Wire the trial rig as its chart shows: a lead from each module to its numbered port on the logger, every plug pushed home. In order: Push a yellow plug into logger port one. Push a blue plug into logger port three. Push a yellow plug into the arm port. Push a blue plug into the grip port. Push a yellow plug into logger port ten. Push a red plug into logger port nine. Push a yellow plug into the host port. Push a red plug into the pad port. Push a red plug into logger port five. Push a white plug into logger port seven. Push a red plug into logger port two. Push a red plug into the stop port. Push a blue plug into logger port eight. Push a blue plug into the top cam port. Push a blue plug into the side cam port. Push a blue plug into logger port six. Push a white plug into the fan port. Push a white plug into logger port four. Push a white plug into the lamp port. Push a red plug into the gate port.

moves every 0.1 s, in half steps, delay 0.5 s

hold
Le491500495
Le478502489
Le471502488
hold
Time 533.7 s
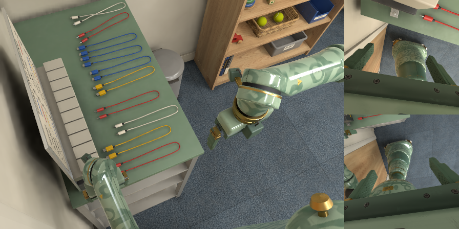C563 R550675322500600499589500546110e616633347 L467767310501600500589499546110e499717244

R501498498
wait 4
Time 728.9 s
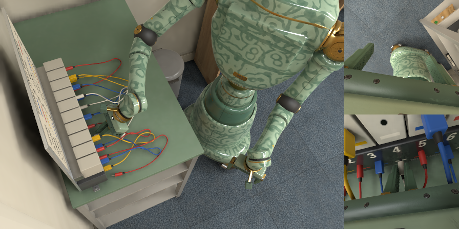C563 R449789367435570470459502591012e493746455 L595815338499600500414499551110e636769398

R485500495
R490500497
R493500499
R499500502
R503500503
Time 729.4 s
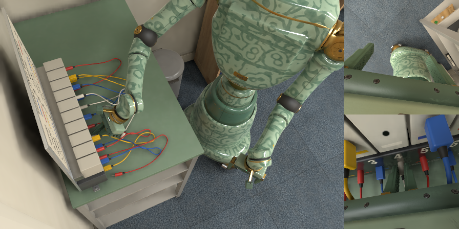C563 R447789366436570470460502591012e493745453 L595815338499600500414499551110e636769398

hold
hold
hold
R503500503500500500510
hold
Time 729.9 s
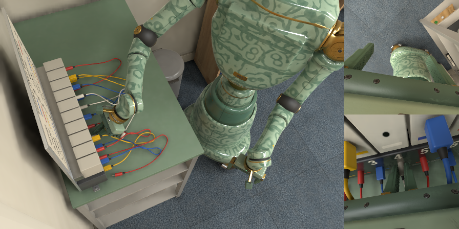C563 R447789366435570470459502591012e493745454 L595815338500600500414499551110e636769398

hold
R500500500
R504492501
R512474505501500498500
R515468507501498498500
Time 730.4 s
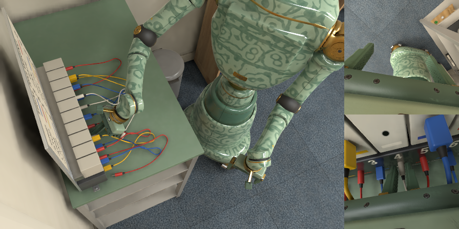C563 R447789367435570469459502591022e493745455 L595815338500600500414499551110e636769398

R518476507500494500500
R519486508500486500500
R525494511500478500500
R534496513500470500500
R540498515500466500500e477484554
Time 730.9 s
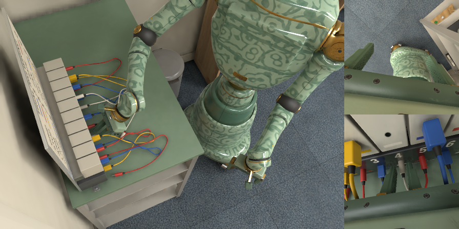C563 R450784368436570469458502591022e493745456 L595815338499600500414499551110e636769398

R541498517500464500500
R543500518501462498500
R545502518501462498500
R545504518500462500500
R544510516500462500500
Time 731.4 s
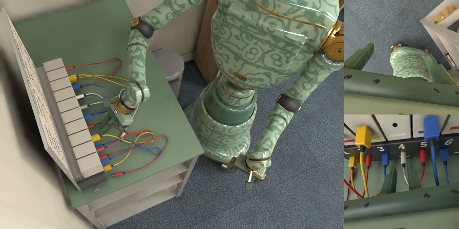C563 R457783370443570456440502580022e489744466 L595815338499600500414499551110e636769398

R543518518500462500500
R540522515500464500500
R537522515501468498500
R527516512501476498500
hold
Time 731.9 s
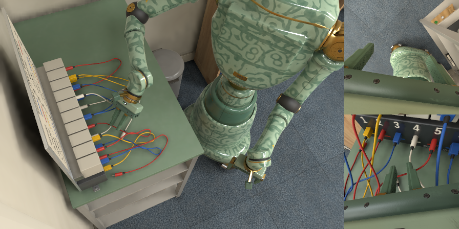C563 R468784375461570440417501556022e484738479 L595815338499600500414499551110e636769398

hold
hold
hold
R496516489500504500500
R494532476500506500500
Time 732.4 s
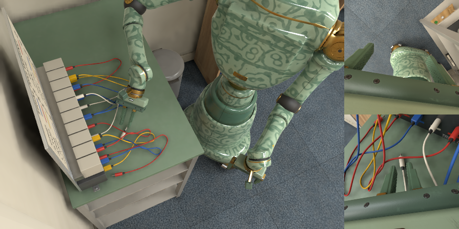C563 R476788378476570433406501535022e482735485 L595815338500600500414499551110e636769398

R492534472
R491526477
R493520481497500500500
R495516485
R499510492
hold
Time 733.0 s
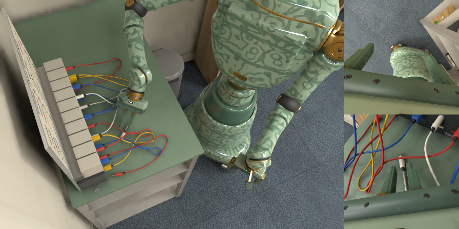C563 R475792375474570434407501537022e485739481 L595815338500600500414499551110e636769398

hold
hold
R500500500502500501479
hold
hold
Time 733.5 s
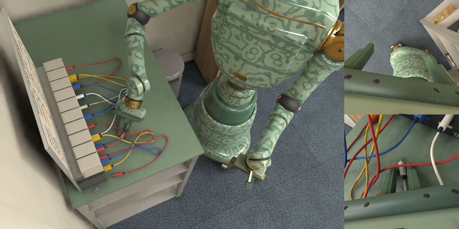C563 R473797371474569433407501537022e486741478 L595815338499600500414499551110e636769398

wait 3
R509490521
R516480540
R516470540498504499500
R512466529498508499500
R507458516500514500500e494488510
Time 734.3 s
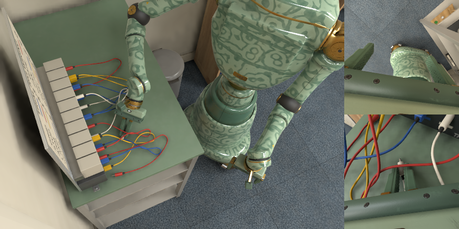C563 R473797371474569433407501537012e486741477 L595815338499600500414499551110e636769398

R504450508500522500500
R494452500500526500500
R487460497500528500500
R479460490500532500500
R473460488500536500500
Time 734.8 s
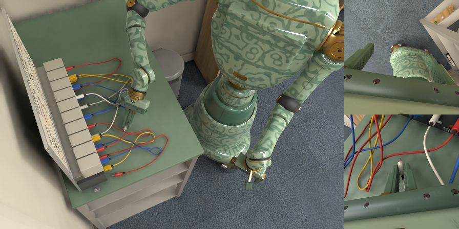C563 R477789379470570435409501542011e485738485 L595815338499600500414499551110e636769398

R472460487500538500500
R469462487500538500500
R463462485500538500500e510512442
R453464481502538501500e509506437
R440470475502536501500e510500432
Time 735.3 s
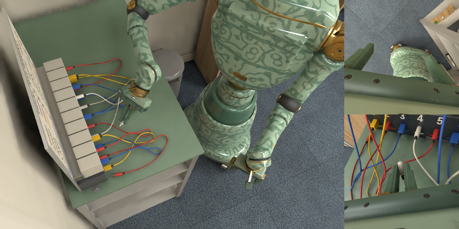C563 R473778378455570445424502565011e486741479 L595815338500600500414499551110e636769398

R434476470499532502500e509494434
R441484474499520502500
R459492481499508502500
R477496491500502500500
hold
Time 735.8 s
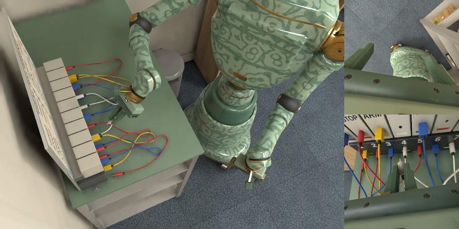C563 R461769373439570464450501587011e489743464 L595815338499600500414499551110e636769398

hold
hold
R496500499500500503500
R490500497
R487500494499500502500
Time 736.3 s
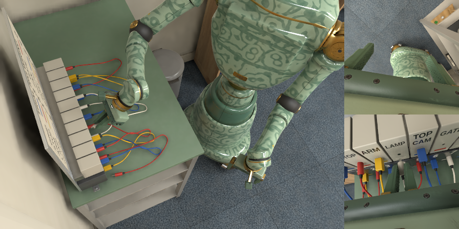C563 R451767369436570470459502591011e489741456 L595815338500600500414499551110e636769398

R485500493
R484500494
R482500493
R481500492
R477500491
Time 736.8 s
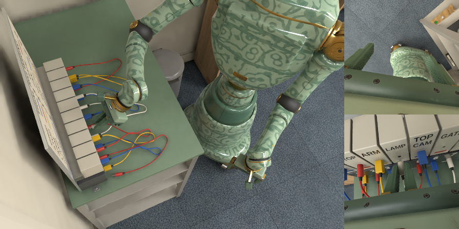C563 R450768368435569470459501591011e489741456 L595815338500600500414499551110e636769398

hold
hold
R490500497
R496500499
R500500500
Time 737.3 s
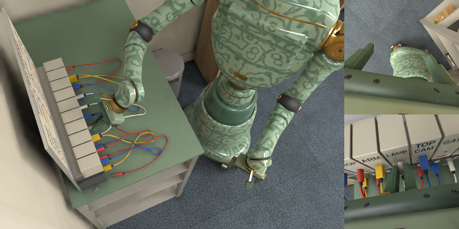C563 R447768367435570470459501591012e489740454 L595815338499600500414499551110e636769398

R503500503
hold
R504500501
hold
hold
